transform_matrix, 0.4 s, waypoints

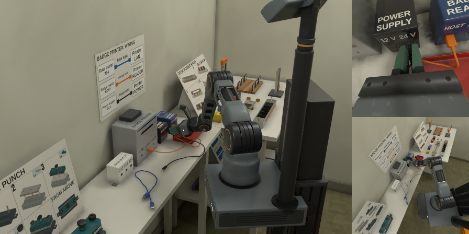R 274 -574 58, 80 -43 -42, -48 -88 -1, 11. Base. Camera 390 1293 978, -6 -91 -41, -100 7 0
matrix: 0.366 -0.478 0.798 0.274 -0.211 -0.878 -0.429 -0.574 0.906 -0.011 -0.422 0.058; gripper: 0.011
base: 0.000 0.000 0.000

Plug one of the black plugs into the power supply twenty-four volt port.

matrix: 0.366 -0.479 0.798 0.282 -0.211 -0.878 -0.430 -0.578 0.906 -0.011 -0.422 0.057; gripper: 0.000
base: 0.000 0.000 0.001
